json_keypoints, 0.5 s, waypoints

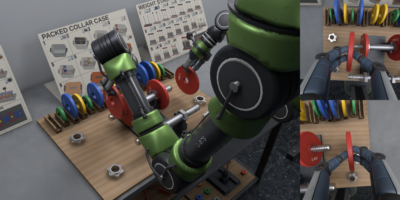R 586 -218 170, 37 -2 -93, -2 -100 1, 5, tips 0 -10 145, 12 11 146, -12 12 146. L 590 140 236, 39 2 -92, -7 -100 -5, 5, tips 0 12 145, 12 -10 147, -12 -10 146. Base. Camera -105 629 870, 57 -53 -62, -66 -75 4
{"right": {"points": [541.0, -216.1, 280.9, 586.1, -205.8, 169.4, 585.6, -230.7, 169.7], "thumb": [0.0, -10.4, 144.6], "index": [11.5, 11.5, 146.5], "middle": [-11.5, 11.6, 146.2]}, "left": {"points": [543.3, 137.1, 345.9, 589.4, 127.2, 234.9, 591.1, 151.9, 236.2], "thumb": [0.0, 11.8, 144.7], "index": [11.5, -10.0, 146.6], "middle": [-11.5, -10.1, 146.3]}, "base": [0.0, 0.0, 0.000]}

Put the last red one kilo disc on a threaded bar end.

{"right": {"points": [428.5, -170.0, 269.3, 473.5, -160.5, 158.0, 473.2, -180.5, 158.0], "thumb": [0.0, 12.9, 130.8], "index": [11.5, -9.4, 136.5], "middle": [-11.5, -7.3, 137.4]}, "left": {"points": [433.1, 168.2, 281.8, 478.1, 158.5, 170.5, 478.2, 178.5, 170.6], "thumb": [0.0, -11.2, 132.7], "index": [11.5, 11.0, 135.6], "middle": [-11.5, 10.9, 136.3]}, "base": [-0.3, 0.1, 0.000]}
